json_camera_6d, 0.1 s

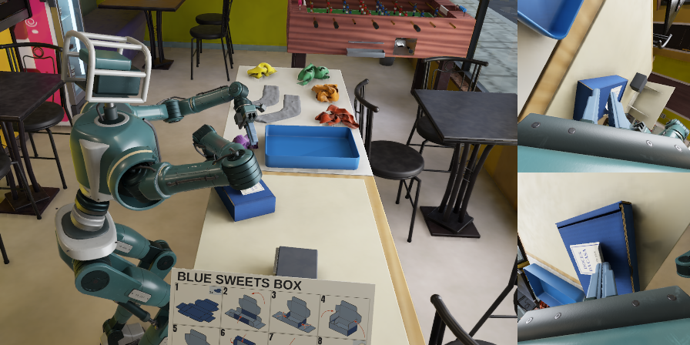R -81 29 1537, 40 66 64, -83 56 -6, 0. L -19 -119 1706, 28 93 -25, 28 -33 -90, 16. Base. Camera 964, 3 -84 -54
{"right": {"position": [-0.081, 0.029, 1.537], "rotation": [0.391, 0.505, -0.769, -0.829, 0.556, -0.057], "gripper": 0.000}, "left": {"position": [-0.019, -0.119, 1.706], "rotation": [0.919, -0.184, 0.349, 0.278, -0.326, -0.904], "gripper": 0.016}, "base": [0.000, 0.000, 0.000]}

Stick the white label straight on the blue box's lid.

{"right": {"position": [-0.079, 0.025, 1.535], "rotation": [0.391, 0.504, -0.770, -0.833, 0.550, -0.063], "gripper": 0.026}, "left": {"position": [-0.018, -0.119, 1.707], "rotation": [0.919, -0.183, 0.349, 0.278, -0.326, -0.904], "gripper": 0.016}, "base": [0.000, 0.000, 0.000]}
